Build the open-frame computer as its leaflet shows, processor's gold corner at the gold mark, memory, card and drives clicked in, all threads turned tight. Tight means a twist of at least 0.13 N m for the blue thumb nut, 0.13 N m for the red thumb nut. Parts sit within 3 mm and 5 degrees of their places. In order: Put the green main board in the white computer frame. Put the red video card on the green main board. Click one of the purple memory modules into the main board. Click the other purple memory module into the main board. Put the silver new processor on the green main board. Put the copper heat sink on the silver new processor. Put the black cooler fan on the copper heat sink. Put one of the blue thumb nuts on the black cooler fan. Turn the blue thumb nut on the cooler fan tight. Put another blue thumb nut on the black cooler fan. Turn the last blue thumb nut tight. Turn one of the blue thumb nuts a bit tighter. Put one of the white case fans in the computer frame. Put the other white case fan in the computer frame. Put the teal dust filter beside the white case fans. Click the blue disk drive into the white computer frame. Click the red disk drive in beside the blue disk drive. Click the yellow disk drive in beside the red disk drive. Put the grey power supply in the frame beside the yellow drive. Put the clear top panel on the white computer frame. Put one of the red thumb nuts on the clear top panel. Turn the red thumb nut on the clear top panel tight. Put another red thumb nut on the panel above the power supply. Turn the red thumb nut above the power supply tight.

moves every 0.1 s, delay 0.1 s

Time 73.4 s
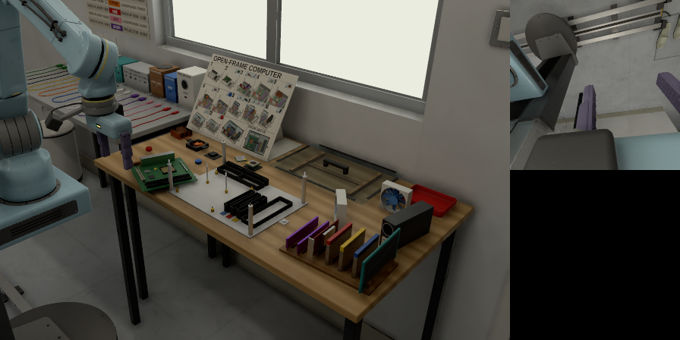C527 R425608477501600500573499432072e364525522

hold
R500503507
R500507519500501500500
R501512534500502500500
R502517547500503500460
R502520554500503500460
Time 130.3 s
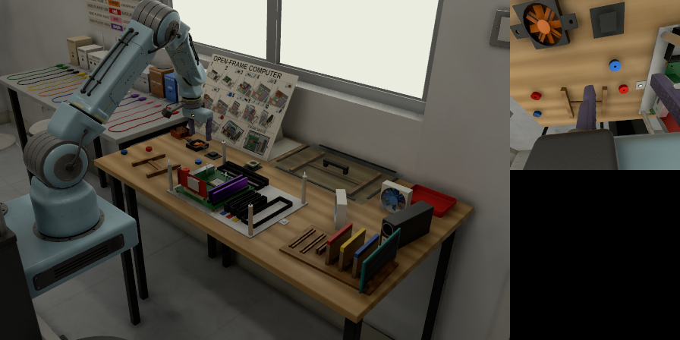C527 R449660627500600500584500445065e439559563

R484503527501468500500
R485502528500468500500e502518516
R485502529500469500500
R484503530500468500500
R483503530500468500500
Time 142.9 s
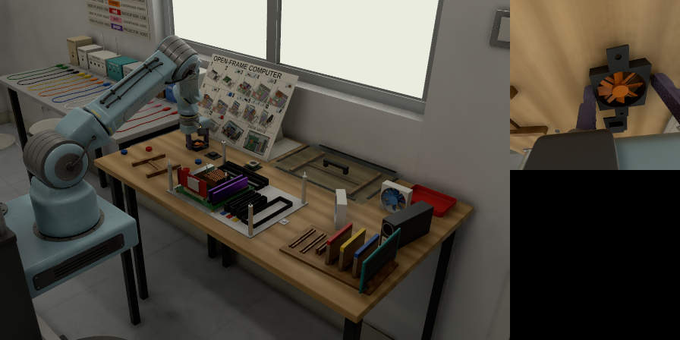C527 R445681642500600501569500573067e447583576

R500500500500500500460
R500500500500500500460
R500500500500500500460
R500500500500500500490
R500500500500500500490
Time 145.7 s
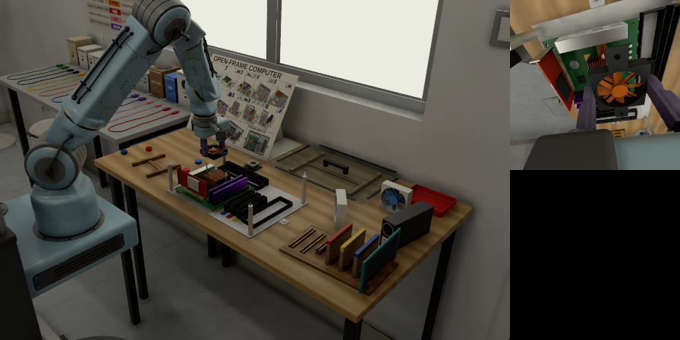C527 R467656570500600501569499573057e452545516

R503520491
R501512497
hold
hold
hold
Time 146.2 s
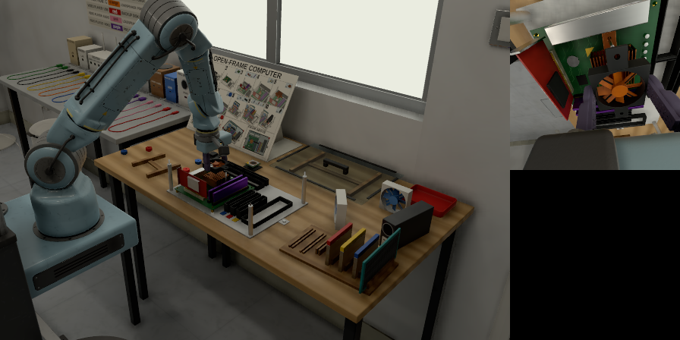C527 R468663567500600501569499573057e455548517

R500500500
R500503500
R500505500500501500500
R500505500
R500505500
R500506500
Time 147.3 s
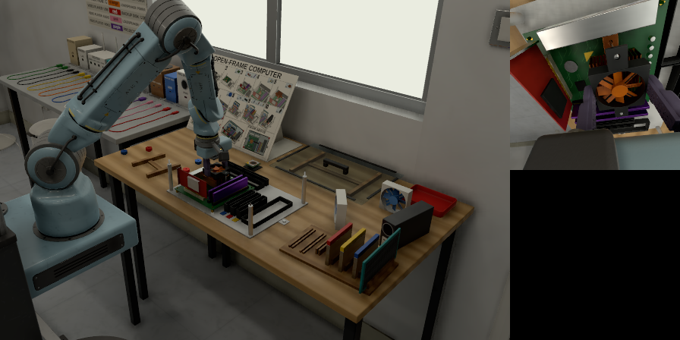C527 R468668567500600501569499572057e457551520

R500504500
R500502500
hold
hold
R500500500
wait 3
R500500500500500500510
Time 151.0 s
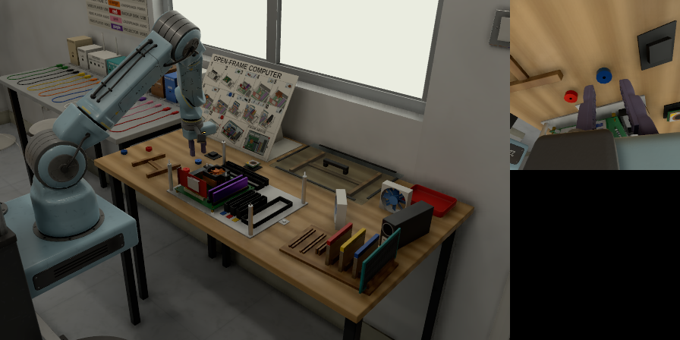C527 R451673613500600500581500559030e452564556

R500513500
R500515500
R501513500
R502509500501501500500
R501507501
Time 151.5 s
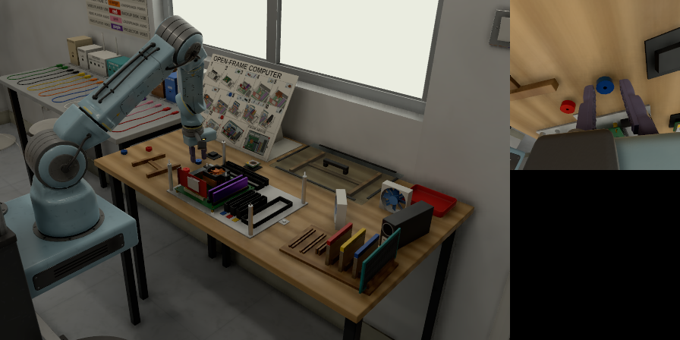C527 R452680613500600501581499559030e453568558

R501504501500500500500
hold
hold
R500500500500500500470
R500500500
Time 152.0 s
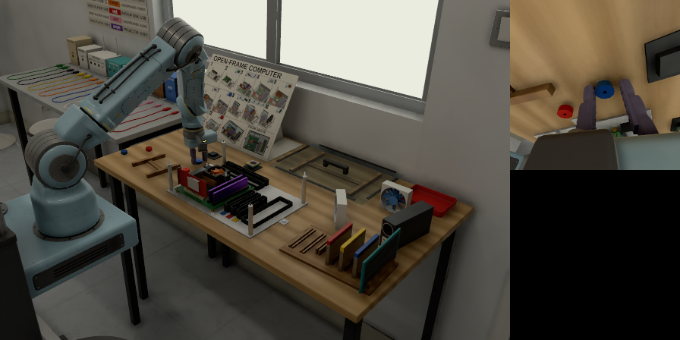C527 R452681613500600501581499559029e453569559

hold
hold
hold
hold
hold
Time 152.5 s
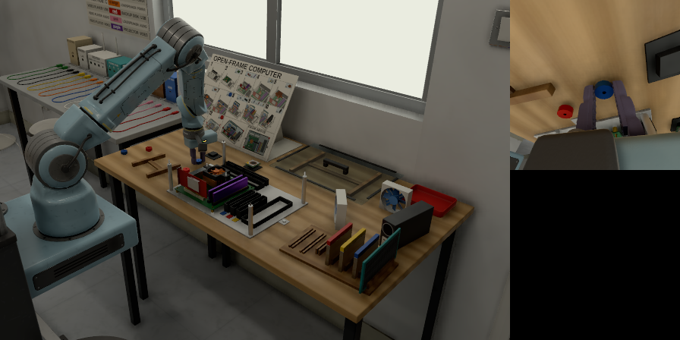C527 R452681613500600501581499559021e453569559

hold
R500490498
R502480493
R506472480500501500500e501478474
R510469468
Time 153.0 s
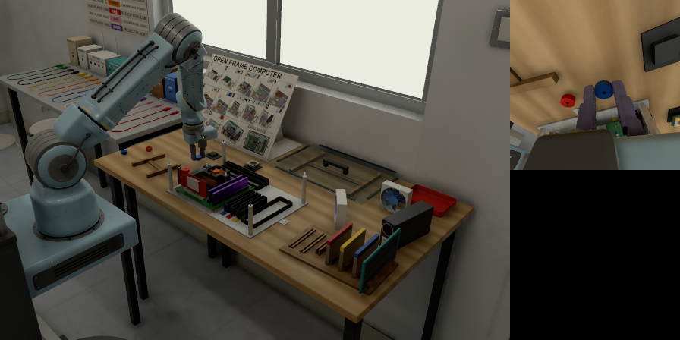C527 R453673609501600501581499558021e453563553

R513471458500502500500
R514475453500503500500
R514478452499503501500
R514481455499503501500
R511488466
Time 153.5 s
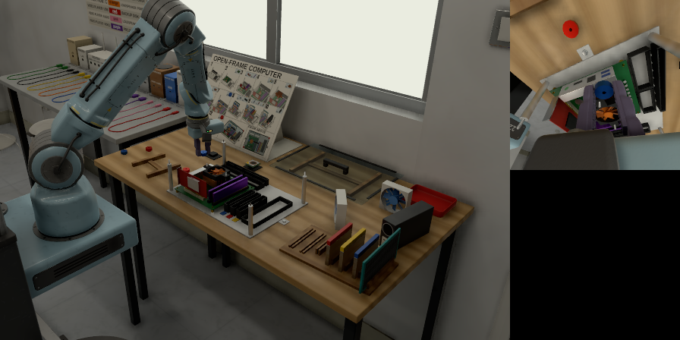C527 R461660585500600501584500554021e451548531

R508496477500501500500
R504502488
R501504495
hold
hold
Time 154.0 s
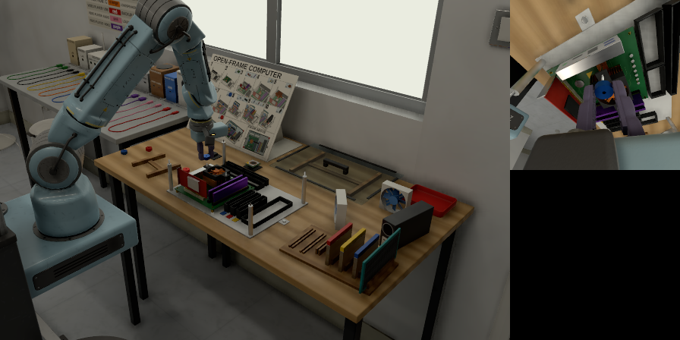C527 R463660579500600501584500553021e451547526

hold
R501501500
R501503499500499500500
R500505499500498500500
R499506499500497500500
R500505499500494500500
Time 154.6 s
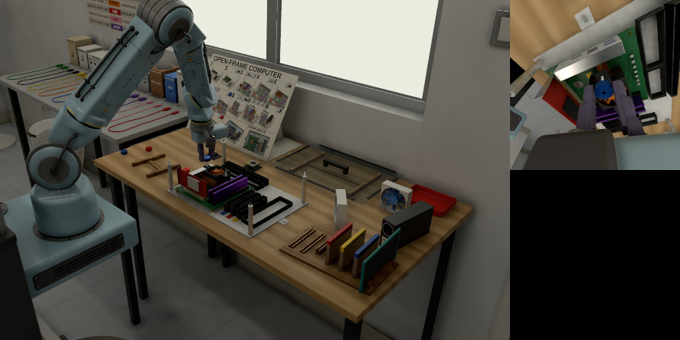C527 R463661578500600501583500555021e452548527

R501504499500491500500
R501503499500488500500
R501502499500485499500e506504495
R501502499500484500500
R501502499500484500500
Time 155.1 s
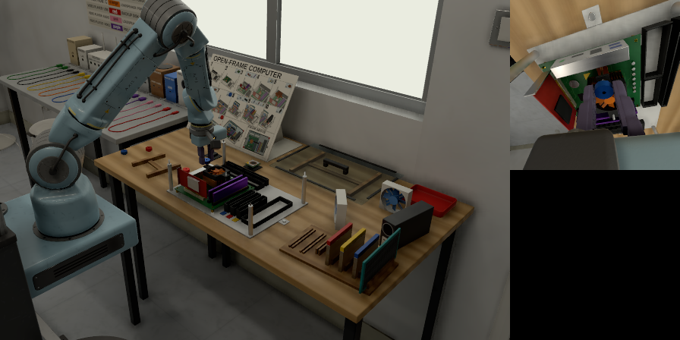C527 R463663578501600501570499572021e455550525

R501501500500484500500
R502501500500484500500
R502502499500484500500
R501504499500484500500
R501503499500489500500
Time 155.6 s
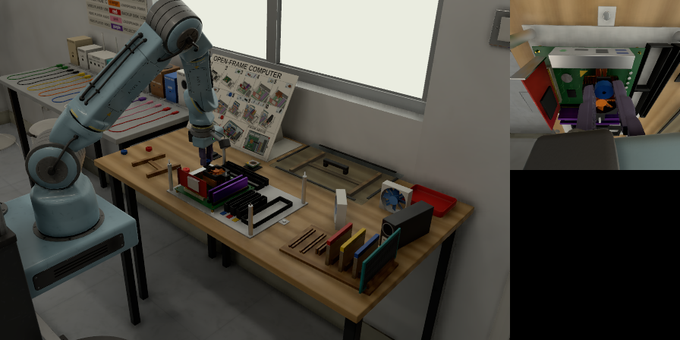C527 R464664577501600501545499590021e457552524

hold
R500502500500499500500
hold
R500502500500501500505
R499502501500517500500e491494511
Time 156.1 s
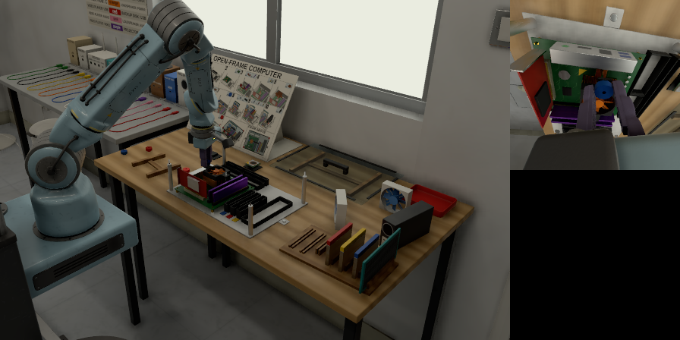C527 R464664577500600501539499592022e457552523

R497502502500539500500
R497502503500553500500
R497502504500556501500
R498502505500557500500
R499502505500559500500
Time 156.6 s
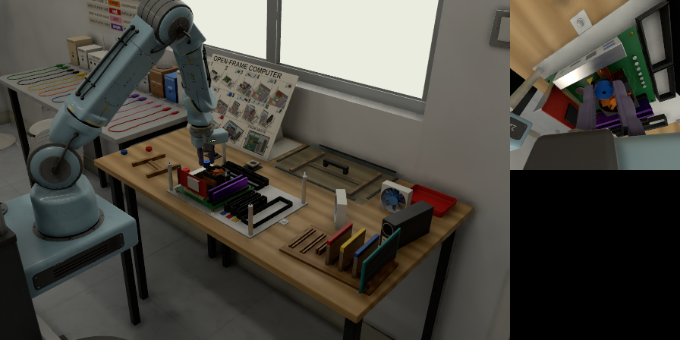C527 R462664579501600501596499528022e449547532

R500502505500559501500
R501502505500560501500
R503502505500560500500
R503502504500560500500
R504502503500561501500
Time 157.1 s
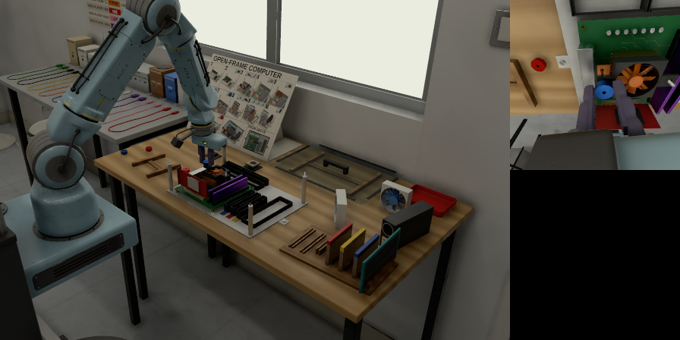C527 R463664582501600501568500427022e441545541

R505502502500560501500
R505502501500560500500
R505502500500559500500
R505502499500559500500
R505502498501559500500
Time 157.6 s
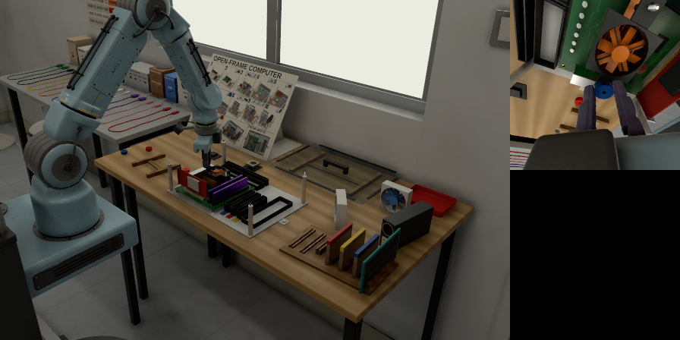C527 R466664582501600500466500406022e434545550

R504502497501556500500e491501510
R503502497500549500500e492502509
R502502497500538500500
R501502498500526500500
R500502501500502500510
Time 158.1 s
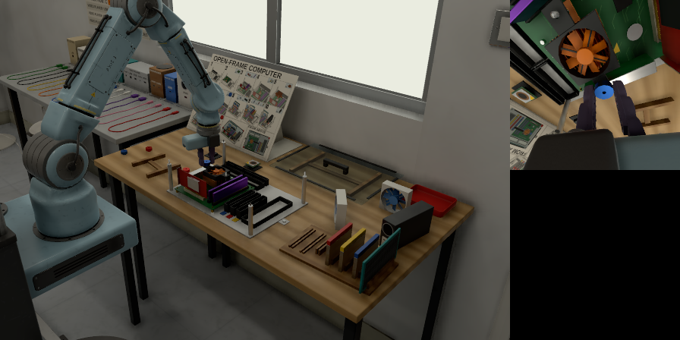C527 R468664581501600500409501458022e430545554

R499502504500470500506
R498501506500449500500
R496499505500442500500
R495499503500442500500
R494500501500442500500
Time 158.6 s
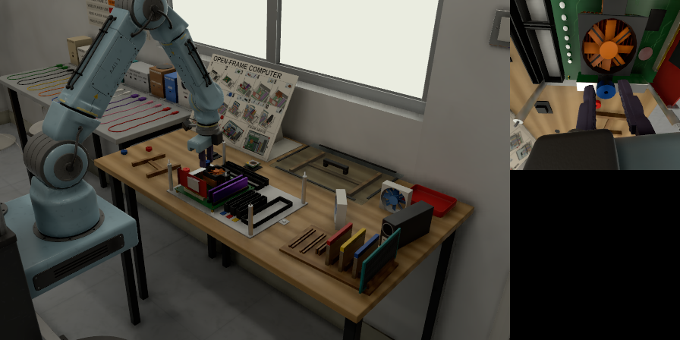C527 R466664583500600500472501404028e435545549

R493500500500442500500
R493500499500443500500e514500484
R494500498500442500500
R495500496500442500500
R495500495500442500500
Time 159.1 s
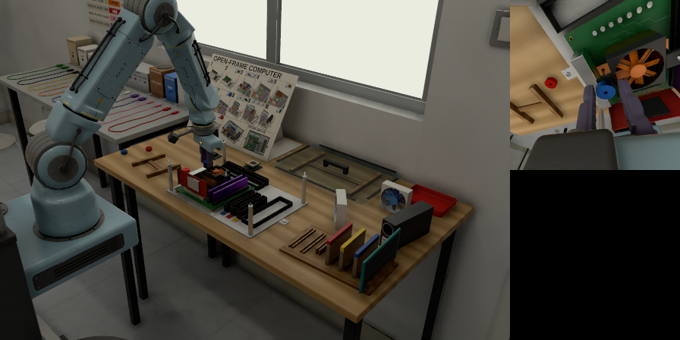C527 R463664582500600501573500432028e442545541

R497500494500442500500
R499500494500441500500
R499500494500442500500
R501500493500443500500
R502500494500443500500
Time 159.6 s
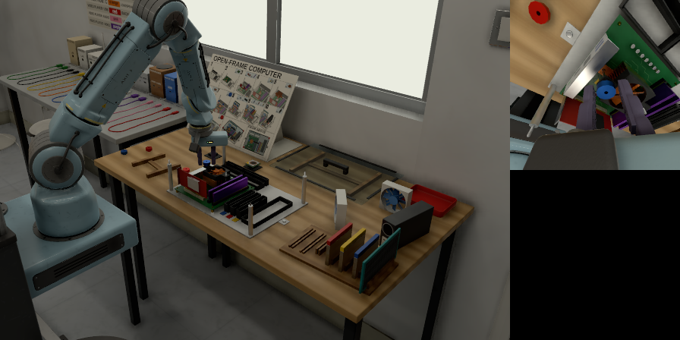C527 R462664579500600501594500534028e449547532

R503500495500448500500e516507482
R504500496500453500500
R504500497500463500500
R503500500500475500500
R501501502500496500490e497499504
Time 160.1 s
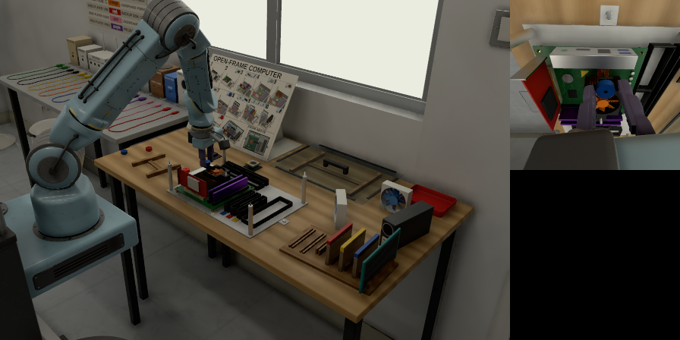C527 R464664577500600501543499590028e455550525

R498501503500526500500e487493514
R496499504500548500500
R497499504500557500500
R497499505501559500500
R499499505500560500495
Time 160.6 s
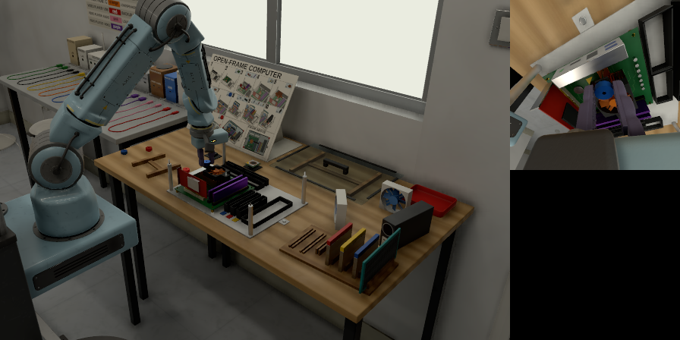C527 R462664579500600501595500531022e448547534

R500499506500559500500
R501499505500559500500
R502499505500558500500
R503499504500558500500
R504499504500558500500
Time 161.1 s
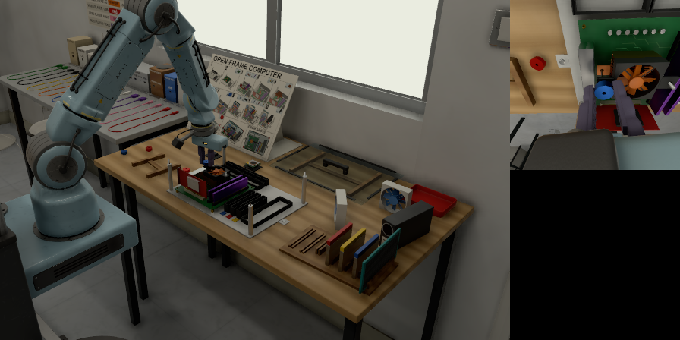C527 R463665582500600501571500429022e440545543

R504499503500558500500
R505499502500559500500
R505499500500558500500
R505499499500558500500
R505499498500558500500
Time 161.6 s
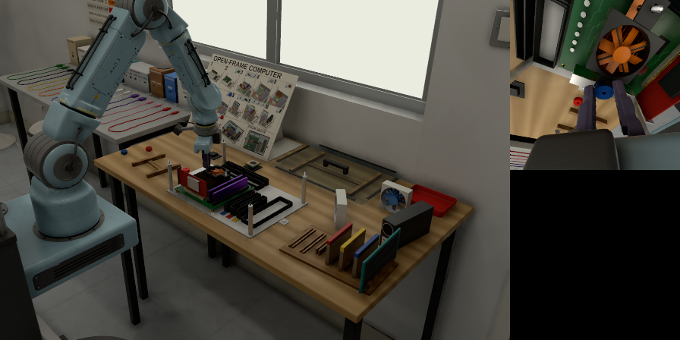C527 R466665582501600501468501405022e432545551

R504499497500555500500
R503499497500548500500e492501508
R502499497500539500500
R501499498500526500500
R500499499500515500500
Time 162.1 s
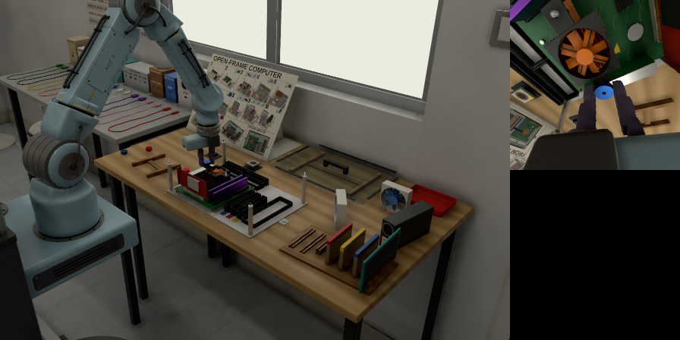C527 R468665581501600500409501458022e428546556

R500499500501507500500
hold
hold
hold
R499499503500475500510
R499499506500451500506
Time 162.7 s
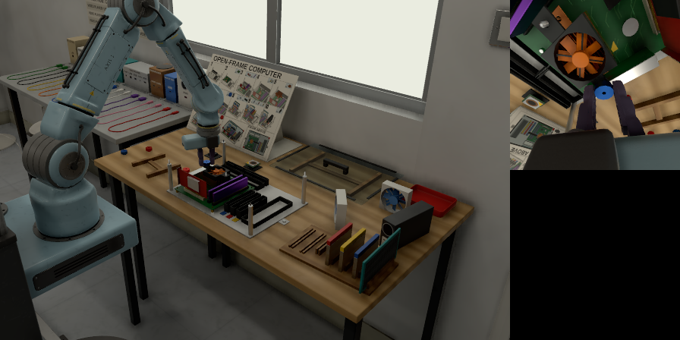C527 R468665581501600500409501459022e428546556

R497499506500442500500
R495500503499441500500
R494500502499442500500
R494501501500442500500
R494501499500442500500
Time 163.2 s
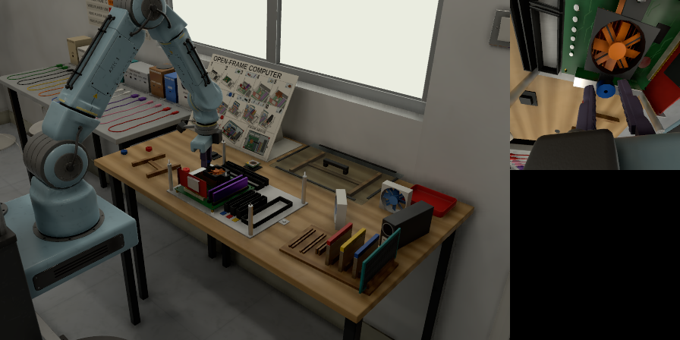C527 R465664583501600500494500400028e435545549

R493500498500442500500
R494500497500442500500
R495500495500441500500
R496500494500442500500
R497500494500443500500e516502482
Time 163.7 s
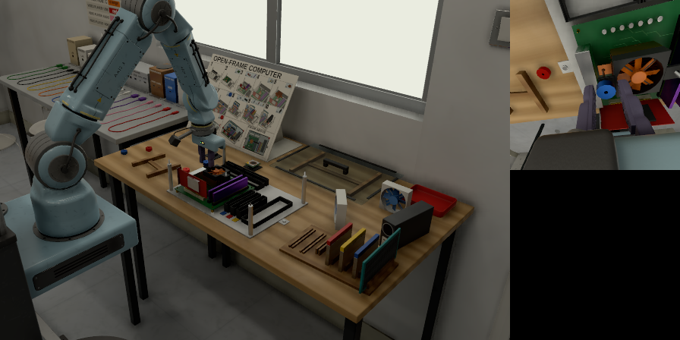C527 R462664581500600501586500450028e441545541

R499500494500442500500e517504481
R501500493500442500500e516504482
R502500494500442500500e515505482
R503500494500443500500e515506482
R503501495500449500500e514507484
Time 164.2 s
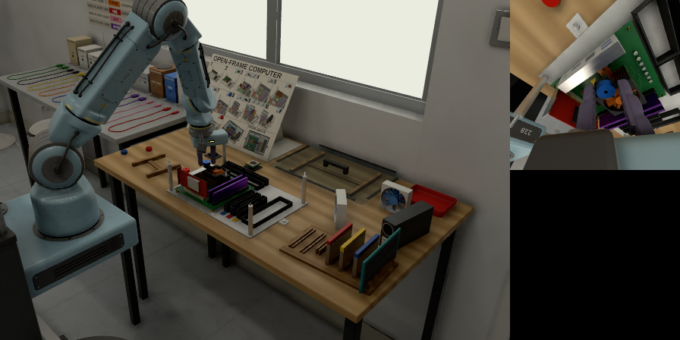C527 R462664578500600501585500553028e450547531

R503500497500458500500e512506487
R503500499500470500500
R503500501500485500490
R500500502500514500500
R497500503500542500500
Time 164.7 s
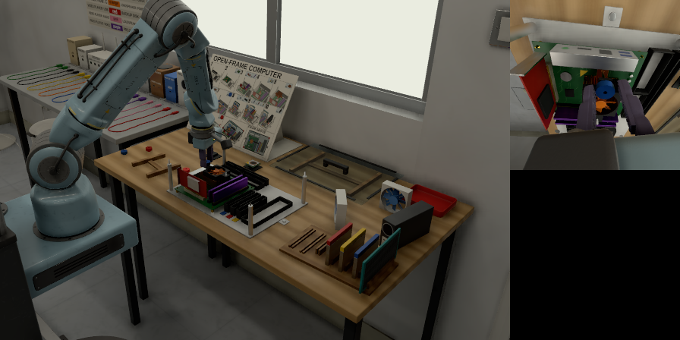C527 R464664577500600501545499589024e453549528

R496500504500555500500
R497500505500558500500
R498500505500559500495
R499500506500559500500
R500500506500559500500
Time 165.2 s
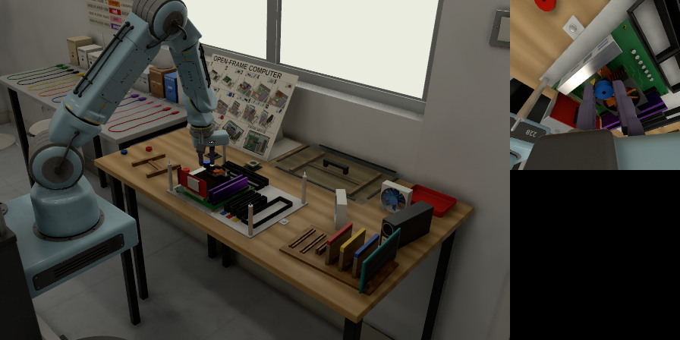C527 R462664580500600501600500507022e445546537

R501500505500557500500
R503500505500557500500e488498515
R504500504500558500500e489499514
R504500503500559500500e488500515
R505500502500558500500
